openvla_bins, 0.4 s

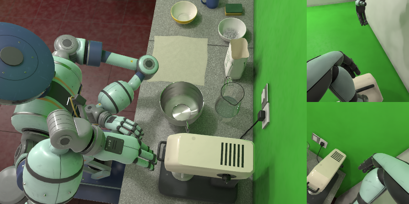R -60 134 745, 7 43 90, 99 10 -13, 96, tips 15 -12 123, 21 106 124, 4 106 125, -13 107 122. L -71 148 1111, 76 64 5, -34 34 87, 51, tips 15 -14 124, 21 -79 125, 4 -79 125, -13 -79 121. Camera 1360, -7 -43 -90

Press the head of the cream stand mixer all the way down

128 128 128 128 128 128 255 128 128 128 128 128 128 128 128 128 128 128 128 126 128 128 128 128 128 135 128 128 128 128 128 128 128 128 128 128 128 128
